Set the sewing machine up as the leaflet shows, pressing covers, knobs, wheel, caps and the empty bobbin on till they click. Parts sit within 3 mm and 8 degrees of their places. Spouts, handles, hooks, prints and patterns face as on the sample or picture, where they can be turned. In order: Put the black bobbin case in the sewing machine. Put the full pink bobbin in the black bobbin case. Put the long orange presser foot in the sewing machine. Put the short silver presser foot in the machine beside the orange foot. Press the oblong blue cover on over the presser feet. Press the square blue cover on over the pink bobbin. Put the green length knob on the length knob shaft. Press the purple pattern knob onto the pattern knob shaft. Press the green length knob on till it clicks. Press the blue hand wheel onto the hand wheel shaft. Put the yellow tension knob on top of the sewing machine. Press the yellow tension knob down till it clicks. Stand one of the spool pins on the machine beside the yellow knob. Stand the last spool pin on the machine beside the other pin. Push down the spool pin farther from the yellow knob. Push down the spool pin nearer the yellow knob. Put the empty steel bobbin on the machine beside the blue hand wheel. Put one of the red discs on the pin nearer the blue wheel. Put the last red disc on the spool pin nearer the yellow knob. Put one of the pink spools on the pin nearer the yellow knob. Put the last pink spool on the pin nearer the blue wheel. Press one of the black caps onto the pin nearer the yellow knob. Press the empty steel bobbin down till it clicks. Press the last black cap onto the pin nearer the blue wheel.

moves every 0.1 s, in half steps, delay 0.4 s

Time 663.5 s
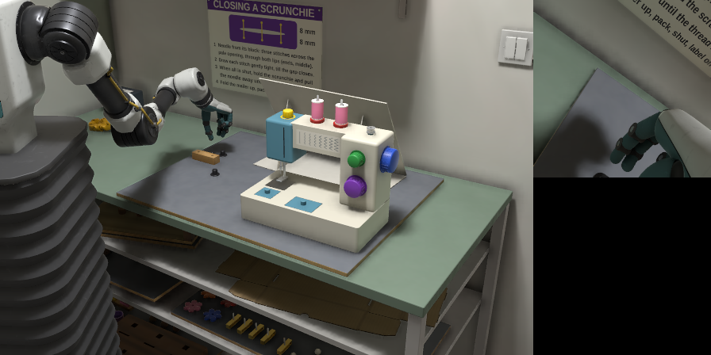C525 R457668699500600500565500576026t515526624i523567626m506567625r490540566l479539560e416625604

hold
hold
hold
hold
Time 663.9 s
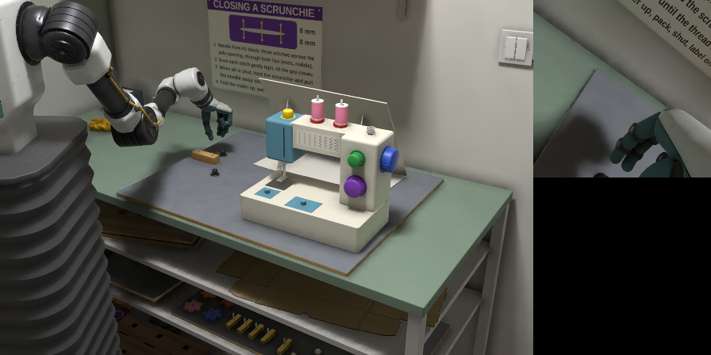C525 R457668699500600500565500576026t515526624i523567626m506567625r490540566l479539560e416625604

hold
hold
hold
hold
hold
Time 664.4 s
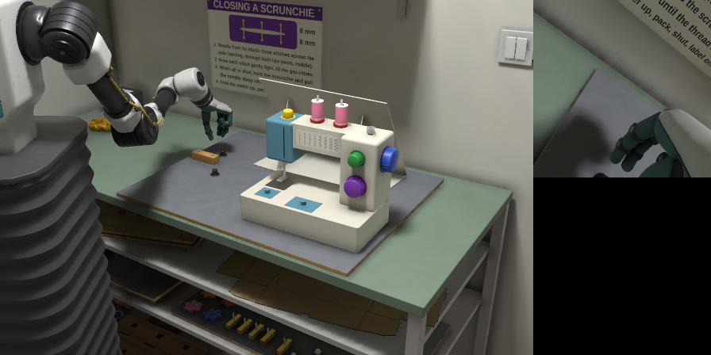C525 R457668699500600500565500576026t515526624i523567626m506567625r490540566l479539560e416625604

hold
hold
hold
R505510498
